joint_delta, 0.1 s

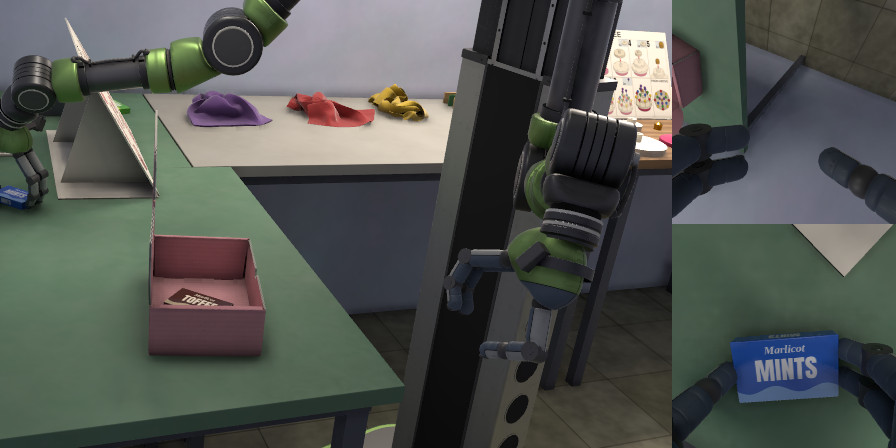R joints 31 32 46 -31 -49 -138, 575 -580 22, -9 -5 -99, -49 87 0, 70, tips 0 -42 145, 12 45 147, -12 45 147. L joints 41 -6 127 4 -92 -126, 418 391 203, 38 -43 -82, 18 90 -39, 45, tips 0 32 130, 12 -30 131, -12 -31 131. Torso joints 688. Base. Camera 1078 906 650, -61 -70 -38, -78 61 13

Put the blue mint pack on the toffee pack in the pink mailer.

R487444656530407453485t500515498i500488499m500489500 L501500500500500499501t500500500i500500500m500500500 B500500500
